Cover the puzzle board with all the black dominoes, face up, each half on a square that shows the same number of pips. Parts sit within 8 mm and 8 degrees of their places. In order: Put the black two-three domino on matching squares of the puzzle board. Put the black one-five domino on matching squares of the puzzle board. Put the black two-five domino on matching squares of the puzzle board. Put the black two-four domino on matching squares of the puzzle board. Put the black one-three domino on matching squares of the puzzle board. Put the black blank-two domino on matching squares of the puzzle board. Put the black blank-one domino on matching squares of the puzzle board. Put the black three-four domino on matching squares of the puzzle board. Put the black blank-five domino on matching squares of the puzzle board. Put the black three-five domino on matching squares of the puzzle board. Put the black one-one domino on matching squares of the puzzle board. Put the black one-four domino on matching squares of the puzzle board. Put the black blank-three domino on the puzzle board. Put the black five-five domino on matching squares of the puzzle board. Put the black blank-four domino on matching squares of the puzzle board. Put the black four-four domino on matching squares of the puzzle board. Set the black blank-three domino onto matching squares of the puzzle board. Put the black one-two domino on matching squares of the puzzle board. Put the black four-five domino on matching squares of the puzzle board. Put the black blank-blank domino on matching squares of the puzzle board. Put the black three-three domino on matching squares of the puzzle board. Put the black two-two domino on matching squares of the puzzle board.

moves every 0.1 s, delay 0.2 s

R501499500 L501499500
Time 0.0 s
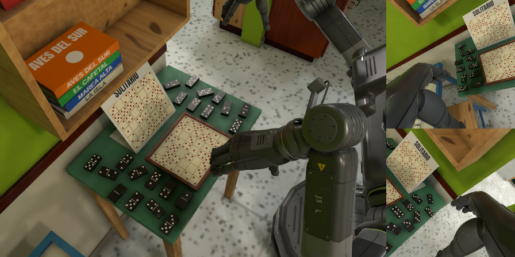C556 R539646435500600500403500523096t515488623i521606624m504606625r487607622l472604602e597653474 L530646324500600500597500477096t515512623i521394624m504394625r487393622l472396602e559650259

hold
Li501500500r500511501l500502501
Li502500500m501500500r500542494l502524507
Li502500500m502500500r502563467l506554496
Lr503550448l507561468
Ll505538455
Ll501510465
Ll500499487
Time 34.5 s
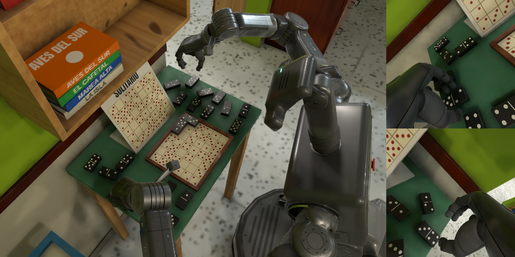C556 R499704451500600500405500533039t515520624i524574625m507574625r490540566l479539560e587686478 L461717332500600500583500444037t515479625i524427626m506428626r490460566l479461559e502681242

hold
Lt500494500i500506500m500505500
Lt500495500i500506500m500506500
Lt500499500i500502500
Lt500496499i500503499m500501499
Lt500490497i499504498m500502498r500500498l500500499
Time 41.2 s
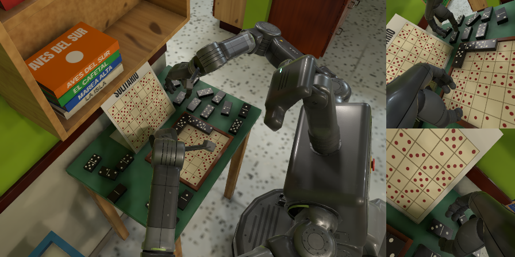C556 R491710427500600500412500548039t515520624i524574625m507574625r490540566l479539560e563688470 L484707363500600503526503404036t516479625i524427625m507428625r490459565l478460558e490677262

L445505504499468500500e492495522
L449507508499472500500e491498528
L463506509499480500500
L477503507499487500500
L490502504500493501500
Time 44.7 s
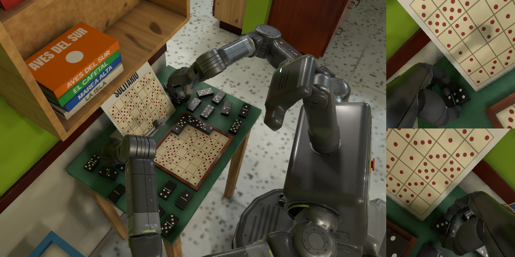C556 R490717427500600500412500548026t515526624i524566626m507567625r490540566l479539560e565691470 L450717363500600500583500444026t515474625i524433625m507434626r490460566l479461560e487678271

R503480498500497499500t501514496i499495498m499495498r500500497 L501483500t502483496i499504498m499508497r500500497l501500497
R507478496499493499500t501515496i499493498m499494498r500500497l501500497 L501480499i499506498l501499497
R514481491499486498500i499492498m500493498r500500497 L500481499i499507498m500508497r500500497l501499497
R523486485498477496500r500500497l501501498 L500483500t500487497r500500497e500490503
R526491478498468494500r500500497l500500498e513496507 L501489500l500500498
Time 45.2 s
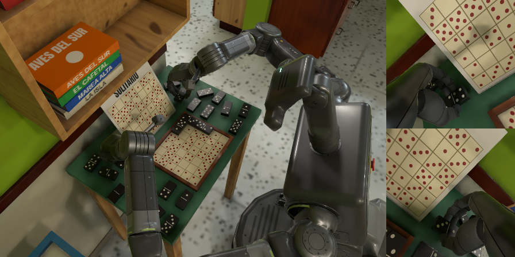C556 R492710426501600500410501544024t515527624i524565625m506566625r490540564l479539558e564689470 L450712363500600500583500444024t515472624i523433625m506434625r490460563l479461557e487675272

R526495473499462492500r500500497l500500498e509498505 L501494499r500500497l500500498
R521498468500459492500e498500499 L501498499
R515499465500459492500r500501497l500501498 Li499506499r500499497l500499498
R508500462501458492500
R501500460503458492500
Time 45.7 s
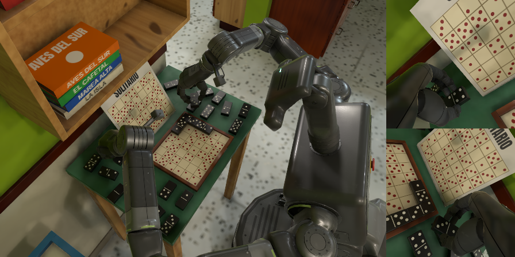C556 R504707415512599502401512490023t515527624i524565625m507565626r490540560l479540554e569687472 L450707363500600500583500444024t515472624i523434625m506434625r490460559l479460553e488672272

R495500460504460493500m499493497r499501498l500501498 Lr500499499l500499499
R491501462504464494500
R490501468503471496500
R492500477502480498500r500502499 Lr499499499l500500499
R495499487501489500500
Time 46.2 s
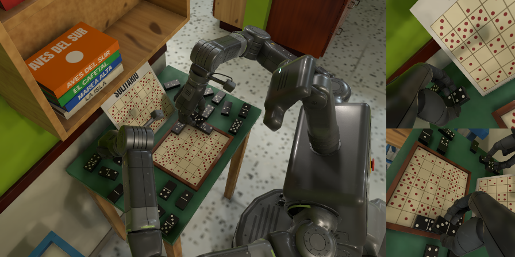C556 R504707397518597518433526430023t515527624i524565625m506565625r490541556l478541551e551687462 L450707363500600500583500444024t515472624i523434625m506434625r490458557l478458552e487672272

hold
hold
R501499501500500500500
R501499500
R501500500
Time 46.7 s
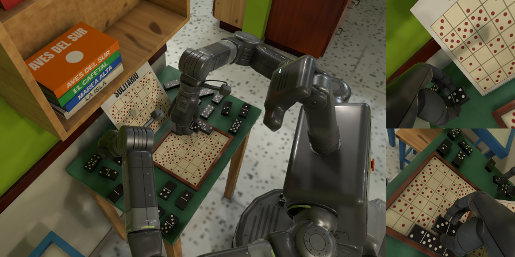C556 R501707390516596524449529419023t515527624i524565625m506565625r490543556l478542551e545687456 L450707363500600500583500444024t515472624i523434625m506434625r489457556l478458551e487672272

R502505500
R502511501501501500500
R502512501
R501510501
R501507501
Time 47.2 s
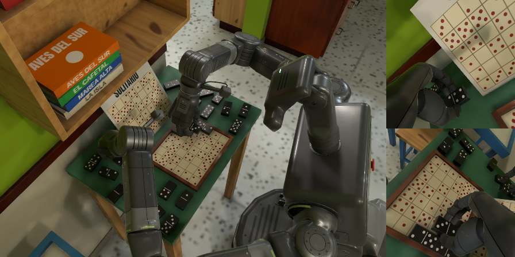C556 R501710391516596524449529419023t515527624i524565625m506565625r490543556l478542551e545688456 L450707363500600500583500444024t515472624i523434625m506434625r489457556l478458551e487672272

R500504502
R500501502
R500500501
hold
hold
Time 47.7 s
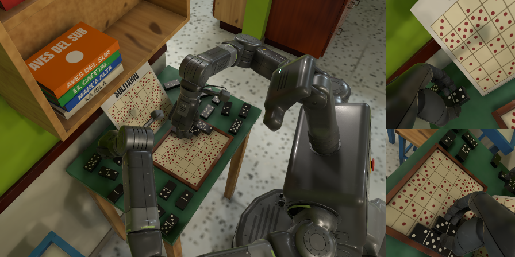C556 R501714391516596525448529420023t515527624i524565625m506565625r490543556l478542551e546690457 L450707363500600500583500444024t515472624i523434625m506434625r489457556l478458551e487672272

Rt501507499i500496499m500497499
R501498501t500501500i500500501m500499500 L502499500
Rt500499500i500501500m500501500 L509499500
R502497501t500499500i500502500m500502500 L519499500500499500500
R502492501t500498499i500502499m500502499 L534498501
R503487501t500497500i500502500m500502500e500492501 L546498504
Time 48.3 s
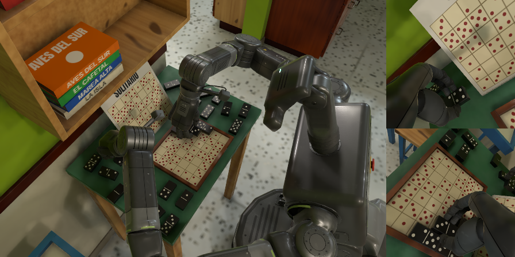C556 R501714392516596525448529419026t515526624i524566626m506567626r490543556l478542551e546690457 L451707363500600500583500444024t515472624i523434625m506434625r489457556l478458551e488672272

R506485504499499501500t500491500i500509500m500509500r500498504l501498502e504492505 L553498509501499501500
R512487509497497502500t500487501i500514500m500514500l501497503 L552498514
R523490519494494503500t500485501i500516500m500516500r500498507l500498505 L544499521501499501500
R534492527492491504500t500490500 L535500527e496492532
R543496535490490505500r500500503l500500502 L524502531500499501500
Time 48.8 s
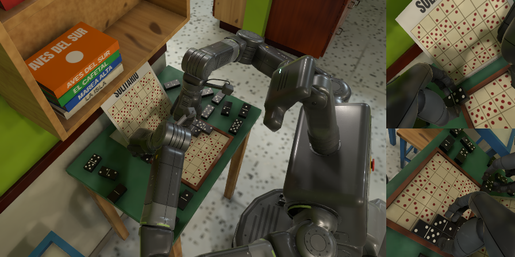C556 R503709393514596523449527418044t515517624i524576626m506576625r490541559l479540553e548688459 L473707366499600502584502445024t515472624i523434625m506434625r489457556l478458551e487671274

R547499538489489506500r500500502l501500502 L516502531
R544504536489489505500r500500502 L508503524
R539506531490489503500r500500502l501500502 L503502516t499487496i500506498m500507498
R529507523492492502500r500500502l500500502 L500501507501500501500
R518507514495495501500 L500499501
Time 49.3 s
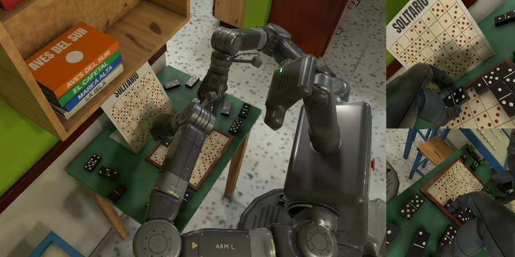C556 R523708410502600508463508407064t515507624i524586626m506586625r490541564l479539558e577694475 L484708381497600502584503446024t515472624i523434625m506434625r489457556l478458551e486669290

R508504506
R503501501
Lt502487497m499508497
L501499499
hold
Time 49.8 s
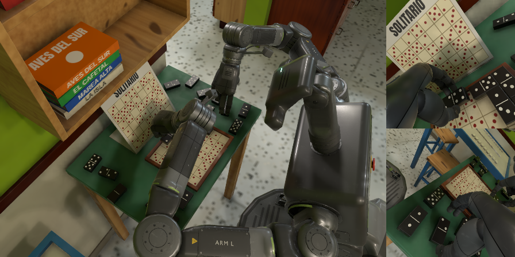C556 R531711417500600500471500404064t515507624i524586626m506586625r490541566l479539559e593695478 L484709383496600502584504446024t513472624i524434625m507434625r489457556l478458551e485669291

hold
hold
L500499498
hold
hold
hold
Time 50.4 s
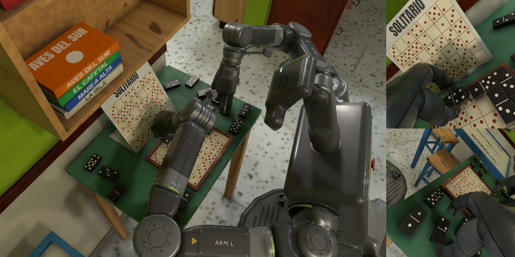C556 R531711417500600500471500404064t515507624i524586626m506586625r490541566l479539559e593695478 L484709383497600502584504446024t514472624i524434625m506434625r489457556l478458551e485669291

R501505499 L500504499500499500500
R500510498 L500509499
R500513498500499500500 L501510500500499500500
R500511499 L501507500
R501508499 L501506500
R501504499 L501505500t503486497
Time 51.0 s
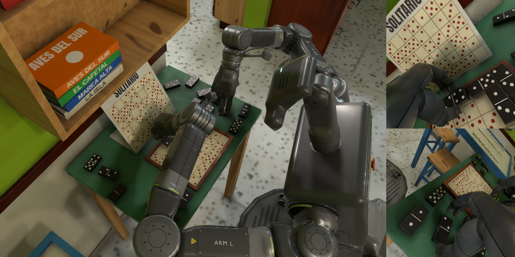C556 R531714416500600500471500404064t515507624i524586626m506586625r490541566l479539559e594696478 L484712383497600502585504447024t514472624i524434625m506434625r489457556l478458551e485671292

L500503501
L499501501
hold
hold
hold
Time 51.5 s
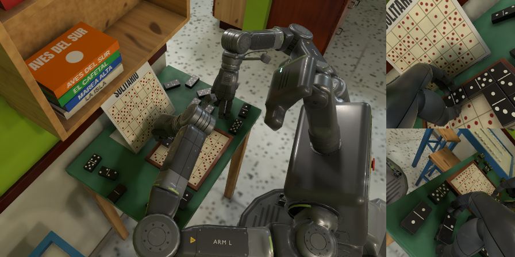C556 R531717416500600500472500404064t515507624i524586626m506586625r490541566l479539559e595697478 L484714383497600502585504447024t515472624i524434625m506434625r489457556l478458551e485672292

Rt500505500i500496500m500495500 Lt501493498i499503499m500504499
L500499500t501500500i500501500m500501500
Rt500505500m500495500 L500498500t500501500i500499500m500499500
Rt500505500i500496500m500495500 L500497500t500501500i500498500m500498500
R501499499i500496500m500495500 L500491499t500501500i500497500m500497500
Rt500499500i500495500m500500499 L500486499500501500500t500502500i500497500m500497500e501491499
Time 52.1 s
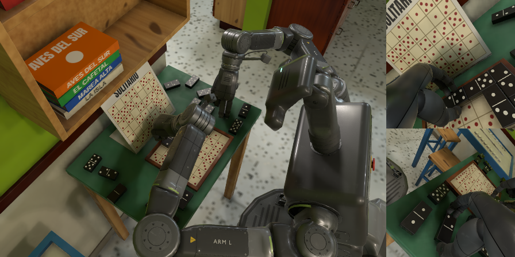C556 R531717416500600500471500404056t515512624i524583626m506582625r490541566l479539559e595697478 L483714384497600502585504447026t515475625i524434625m506434625r489457556l478458551e485672293

Rt500503500i500499500m500499500 L501484496500505500500t500504500i500496500m500496500r500500503l501501503
Rt500509499i499498499m500496499r500500498l500501499 L502485492500511500500r500501504l500501503
Rt501516498i499495499m500493499r500500497l501500497 L504488486500522500500m500498500r500502507l501502506
R500497499i499494499m500493498l501501497 L505492480500533499500l500501503
R500490499t501515498i500492499m500491498r500500497 L506496475500542499500r500499503l500500503
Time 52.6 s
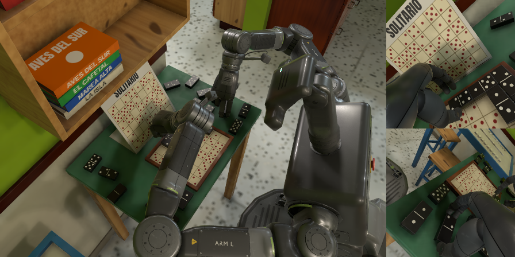C556 R531717417500600500471500404053t515512624i524580626m506580625r490541566l478539559e595697478 L483709383497600502581504441035t514478625i524429625m506429625r490458559l478459553e485669290

R499482498r500500497l501500498e493493501 L507497473500546499500r500500502l500500502
R496479495501501500500l500500498e485493499 L507499472500548500500t501500500i500500501r500500502
R490480490502503499500r500500497l500500498 L507499472500549500500r500501502
R479484481503505499500 L507499472500550499500l501500501
R469490473504506499500r500501497l500501498 L507500472499550499500
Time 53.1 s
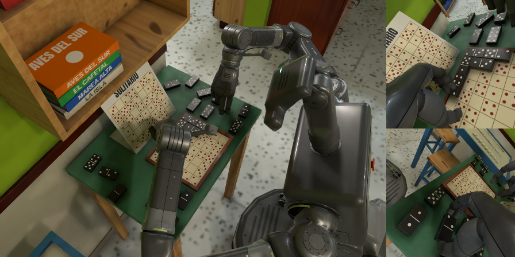C556 R530711416500600501471500404051t515514624i524580625m507580625r490540561l479540555e592695478 L487707371499600502523503403036t515479625i524428625m506428625r490459565l478460558e488676270

R461494465505507498500 L507500472499550499500
R457497462506509498500 L508499472500550499500l500501501e496509511
R455499460506510498500r499501498l500501498 L509499472500550500500e495505515
R455500460506510498500 L509500472499550500500e495504519
R459500464505508498500 L509501473499549500500e495504521
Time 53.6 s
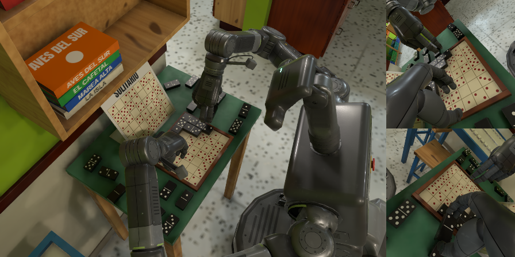C556 R514707402504600507461508408051t515514624i524580625m507580625r490541558l479541553e566694470 L490707357501600502442502419036t515479625i524428626m506428625r490460566l479461559e488684268

R464500468504507499500 L509501473499550500500e496497519
R473501477503506499500 L509503472499550501500e497483513
R483500486502504500500 L508503473499550501500e499471508
R493500494 L508504475498546501500e500469505
L507504478499540501500e501473504
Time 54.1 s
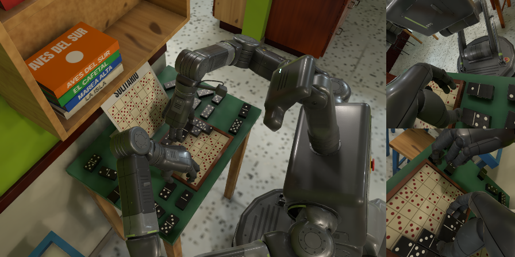C556 R495707385510598515449518416051t515514624i524580625m507580625r490542556l478542551e543689454 L494708343501600502400501492036t515479625i524428626m506428625r490460566l478461560e486682274

L505504484499529500500e502480502
L504503489499518500500e502486502
L503501495499509500500e501492502
L501500498
hold
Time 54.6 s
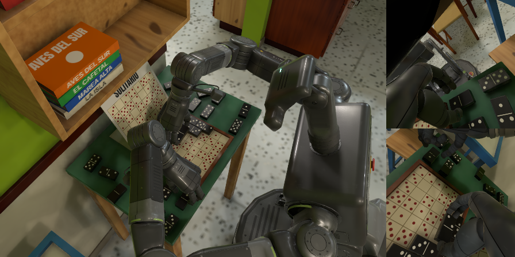C556 R493708384510598516448518417051t515514624i524580625m507580625r490542556l478542551e542688452 L497710334501600501414500551036t515479625i524428626m506428625r490460566l478461560e487670275

hold
hold
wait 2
L501499501
hold
L502499501
